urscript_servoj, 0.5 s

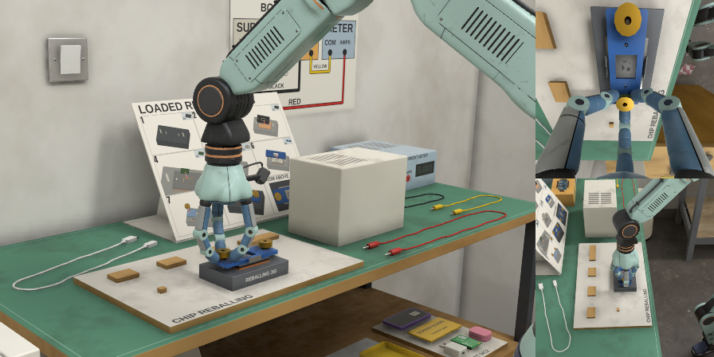R joints 2 39 86 0 47 -136, 554 -24 66, 0 0 -100, -69 72 0, 21, tips 0 -18 147, 16 9 147, -17 10 146. Torso joints 287. Camera -38 959 445, 45 -87 -22, -88 -47 2
servoj([0.0408, 0.6876, 1.5066, 0.0047, 0.8282, -2.3748])
rq_move(217)
set_thumb([0.000, -0.018, 0.147])
set_index([0.016, 0.009, 0.147])
set_middle([-0.017, 0.010, 0.146])
set_torso([0.287])

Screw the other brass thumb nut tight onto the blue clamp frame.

servoj([0.0406, 0.6871, 1.5081, 0.0101, 0.8245, -1.2871])
rq_move(244)
set_thumb([0.000, -0.011, 0.143])
set_index([0.007, 0.004, 0.142])
set_middle([-0.009, 0.005, 0.143])
